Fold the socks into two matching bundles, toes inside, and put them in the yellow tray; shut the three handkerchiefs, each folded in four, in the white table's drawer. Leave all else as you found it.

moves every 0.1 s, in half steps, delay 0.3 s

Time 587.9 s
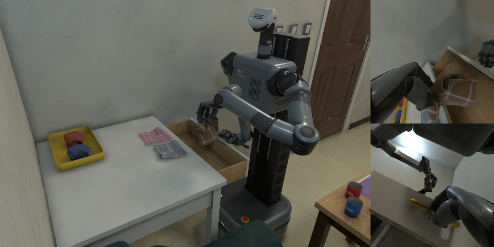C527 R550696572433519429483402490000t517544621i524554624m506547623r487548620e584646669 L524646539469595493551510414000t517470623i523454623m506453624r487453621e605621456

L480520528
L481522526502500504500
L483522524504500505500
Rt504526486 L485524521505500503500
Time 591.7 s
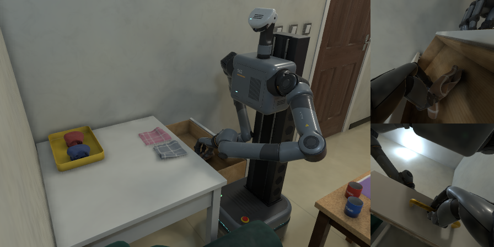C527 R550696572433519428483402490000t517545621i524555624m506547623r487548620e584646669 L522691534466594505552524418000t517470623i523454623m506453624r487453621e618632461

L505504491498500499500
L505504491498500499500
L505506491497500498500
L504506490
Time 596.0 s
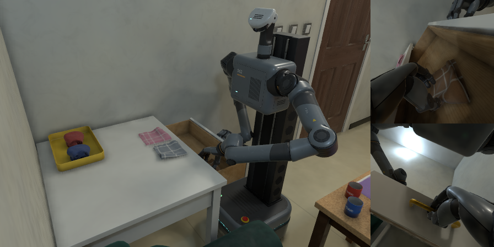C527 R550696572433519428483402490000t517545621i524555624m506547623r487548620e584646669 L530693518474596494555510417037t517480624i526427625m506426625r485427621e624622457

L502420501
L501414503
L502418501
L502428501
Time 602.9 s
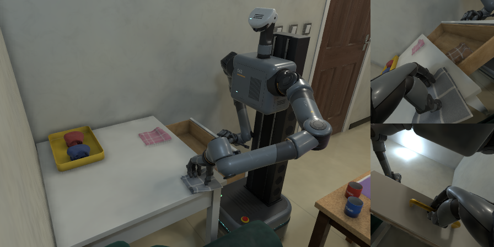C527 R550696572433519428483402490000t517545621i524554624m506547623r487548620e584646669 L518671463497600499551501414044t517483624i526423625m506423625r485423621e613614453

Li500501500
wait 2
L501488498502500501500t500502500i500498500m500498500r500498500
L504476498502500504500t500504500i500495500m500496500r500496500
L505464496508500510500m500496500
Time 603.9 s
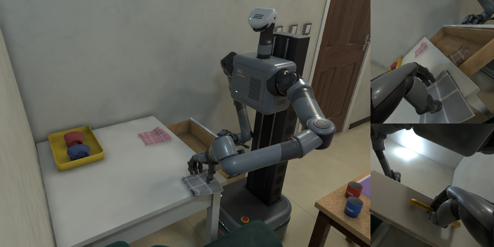C527 R550696572433519428483402490000t517545621i524554624m506547623r487548620e584646669 L519664462490599504551509414051t517487624i527420624m506419625r484419621e617612453

L525486464522498525500
L525492464524498526500
L524498465524496526500
L521506466523496524500
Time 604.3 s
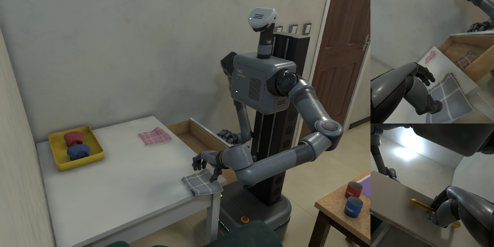C527 R550696572433519428483402490000t517545621i524554624m506547623r487548620e584646669 L522659456475595518549529418051t517487624i527420624m506419625r484419621e623614454

L520512468524496522500
L519518469524494522500
L517524473523494524500
L514528478523494524500
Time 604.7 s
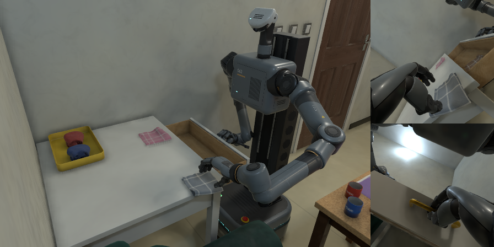C527 R550696572433519428483402490000t517545621i524554624m506547623r487548620e584646669 L527659448455582535543554428051t517487624i527420624m506419625r484419621e627623458

L509532485522494521500
L505542491523498516500
L501550498521502511500
L495548509518504509500
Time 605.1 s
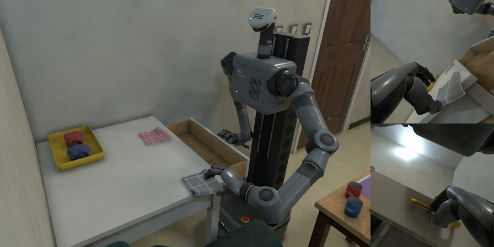C527 R550696572433519428483402490000t517545621i524554624m506547623r487548620e584646669 L529664444440566546535573441051t517487624i527420624m506419625r484419621e625632462

L490538520515504507500
L482520533508502503500
L478508543
L483502539
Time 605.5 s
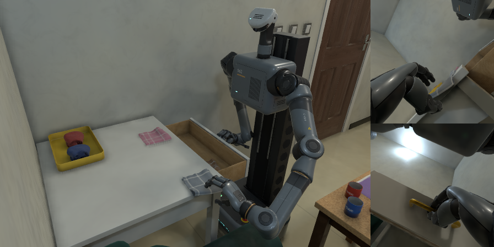C527 R550696572433519428483402490000t517545621i524554624m506547623r487548620e584646669 L528674446436553556528584453051t517487624i527420624m506419625r484419621e614639466

L488500528
L493498515
hold
hold
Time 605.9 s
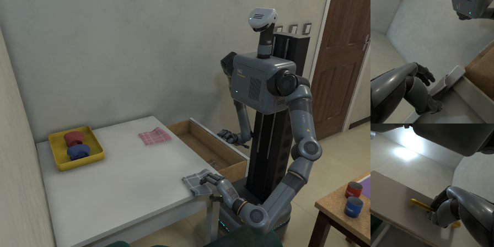C527 R550696572433519428483402490000t517545621i524554624m506547623r487548620e584646669 L524675453436553556528584453051t517487624i527420624m506419625r484419621e617641468

hold
L498500499t500494500i500505500m500505500r500505500
L495500497
L493498496t500494500m500505500r500505500
L498496496t500496500i500504500m500505500r500505500
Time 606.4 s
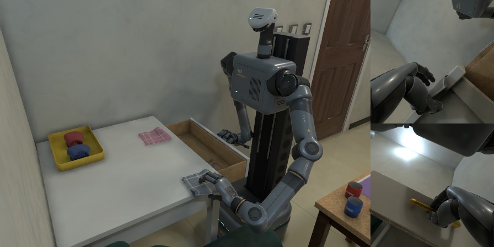C527 R550696572433519428483402490000t517545621i524554624m506547623r487548620e584646669 L524675454436553556528584453050t517486624i527420624m506420625r484420621e617641468

L501494498t500496500i500504500m500505500r500505500
L502494497i500504500m500505500r500505500
L502496497t500496500i500504500m500505500r500505500
L502494497t500496500i500504500m500505500r500505500
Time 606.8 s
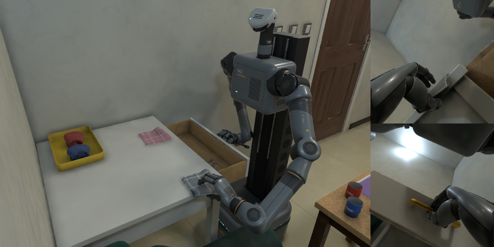C527 R550696572433519428483402490000t517545621i524554624m506547623r487548620e584646669 L523674453436553556528584453038t517481624i526425624m506426625r485426621e615641468

Lt500496500i500504500m500505500r500505500
L503494499t500496500i500504500m500505500r500505500
L504494498t500495500i500504500m500505500r500505500
L502494497i500504500m500505500r500505500
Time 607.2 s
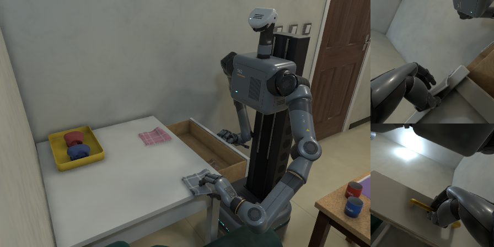C527 R550696572433519428483402490000t517545621i524554624m506547623r487548620e584646669 L523673452436553556528584453027t517476624i526431624m506433625r486433621e616640467

L502494497t500495500i500504500m500505500r500505500
L502494497t500495500i500504500m500505500r500505500
L502494497t500495500i500504500m500505500r500505500
L502494497t500495500i500504500m500505500r500505500
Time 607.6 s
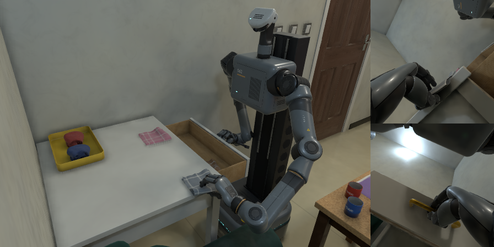C527 R550696572433519428483402490000t517545621i524554624m506547623r487548620e584646669 L524672452436553556528584453017t517471624i525436624m506439625r486438621e616640467

L504494498t500495500i500504500m500505500r500505500
Lt500495500i500504500m500505500r500505500
L501496498t500495500i500504500m500505500r500505500
Lt500495500i500504500m500506500r500506500
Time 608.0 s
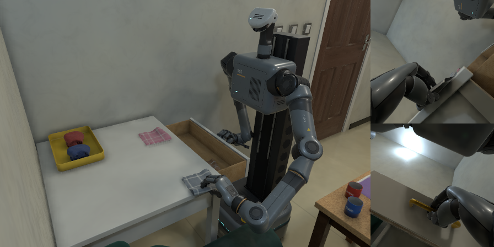C527 R550696572433519428483402490000t517545621i524554624m506547623r487548620e584646669 L524671451436553556528584453006t517465624i525440624m506445625r487444621e617639466

Lt500494500i500505500m500506500r500505500
Lt500493499i500505500m500505499
Lt500497499i499506500
Li499507499
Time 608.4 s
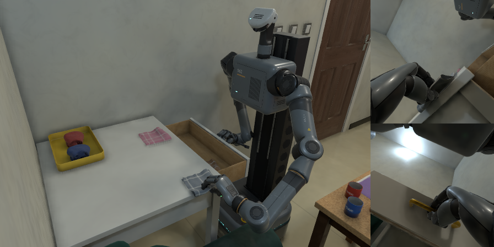C527 R550696572433519428483402490000t517545621i524554624m506547623r487548620e584646669 L524671451436553556528584453000t517463625i524444625m506448626r487451621e617639466

Lt500491498m500505498
Lt501483495i499507497m500506497
Lt502476492i499509496m500508496
Lt503473491i499512495m500509495
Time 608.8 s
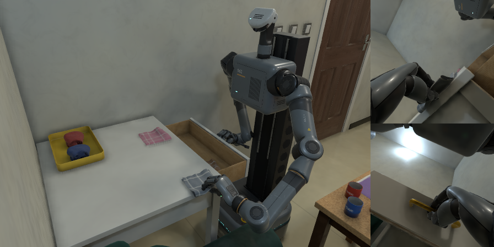C527 R550696572433519428483402490000t517545621i524554624m506547623r487548620e584646669 L524671451436553556528584453000t516465625i524448626m506449626r487452621e617639466

Lt503474491
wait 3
L501486503497500498500
L499468506491500495500
L496452510485500493500
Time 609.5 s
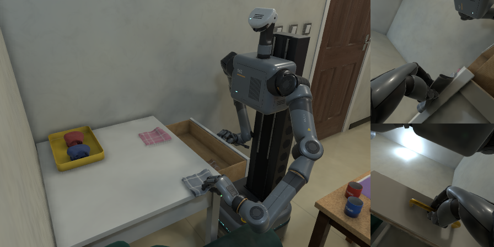C527 R550696572433519428483402490000t517545621i524554624m506547623r487548620e584646669 L524671451436553556528584453000t517462625i524446626m506447627r487452621e617639466

L495442516480500490500
L494436522480498487500
L494436525481498488500
L494440529480500490500
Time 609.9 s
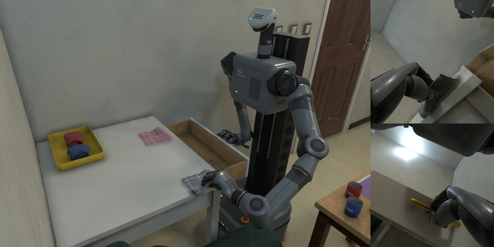C527 R550696572433519428483402490000t517545621i524554624m506547623r487548620e584646669 L523665452438558553531580448000t517462625i524446626m506447627r487452621e621636464

L493442534479500489500
L493448538480500487500
L494454541480500487500
L494466548483500489500
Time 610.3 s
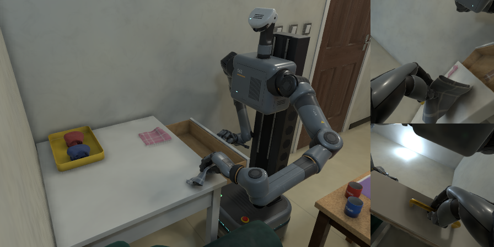C527 R550696572433519428483402490000t517545621i524554624m506547623r487548620e584646669 L522652457444571542538567436000t517462625i524446626m506447627r487452621e630627460

L494476555488502493500
L496484559493502496500
L500486561495500497500
L503488563495500497500e512490500
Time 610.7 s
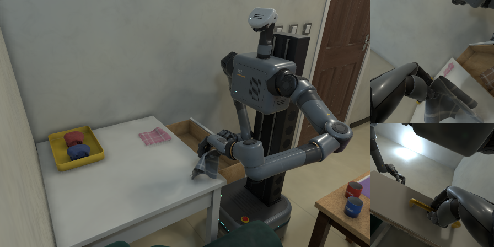C527 R550696572433519428483402490000t517545621i524554624m506547623r487548620e584646669 L520643466452582530544552427000t517462625i524446626m506447627r487452621e633617457

L505490564495500497500e507492500
L505492564495500497500
L503492563495502497500
L503492563495502497500
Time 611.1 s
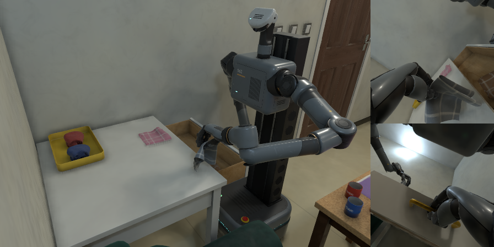C527 R550696572433519428483402490000t517545621i524554624m506547623r487548620e584646669 L520640481455586525545546424000t517462625i524446626m506447627r487452621e635613456

L503494563495500497500
L501496564496500495500
L498498564498500496500
L496500563497500498500
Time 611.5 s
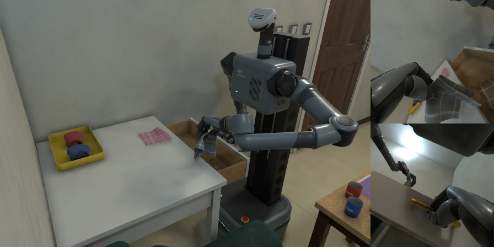C527 R550696572433519428483402490000t517545621i524554624m506547623r487548620e584646669 L521638495458588522546541422000t517462625i524446626m506447627r487452621e635609455

L499502563497502498500
L499502563
L499504563498500499500
L498506564498500499500
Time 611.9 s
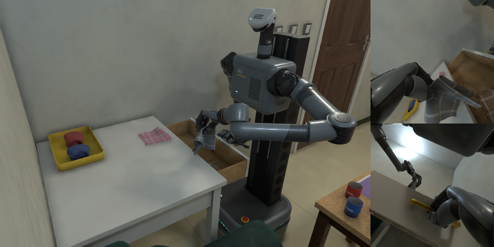C527 R550696572433519428483402490000t517545621i524554624m506547623r487548620e584646669 L520638509460590519547538420000t517462625i524446626m506447627r487452621e630607453

L496506563498500496500
L497508562
L496510563498502499500
L494510562498502499500e445508501
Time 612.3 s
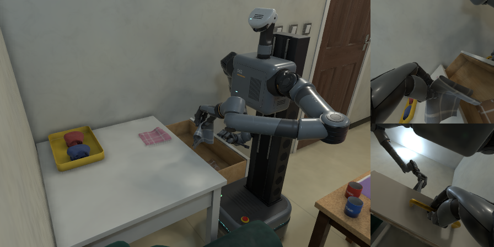C527 R550696572433519429483402490000t517545621i524554624m506547623r487548620e584646669 L520639521462591518547536420000t517462625i524446626m506447627r487452621e625607452

L493510561498500496500e441512504
L490512562e437510506
L487514560498500499500
L483516558497502498500
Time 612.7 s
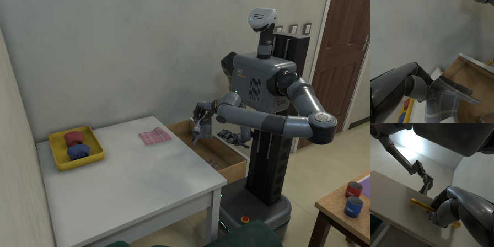C527 R550696572433519429483402490000t517545621i524554624m506547623r487548620e584646669 L519642534464592516548534419000t517462625i524446626m506447627r487452621e613607452

L481516557
L478518555498500499500
L475522553
L474526550500500500500
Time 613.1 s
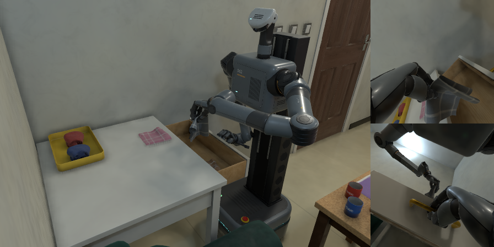C527 R550696572433519429483402490000t517545621i524554624m506547623r487547620e584646669 L515646549466593514548530418000t517462625i524446626m506447627r487452621e595611455

L478532547e462554538
L479534546e474574545
L478536543e482580552
L476538542e489578556
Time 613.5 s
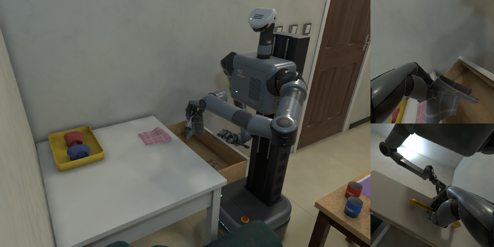C527 R550696572433519429483402490000t517545621i524554624m506547623r487547620e584646669 L510651559467593514549530418000t517462625i524446626m506447627r487452621e586615460

L480540540e495572558
L484532533e502560550
L489522521e505546541
L494510510e504524524
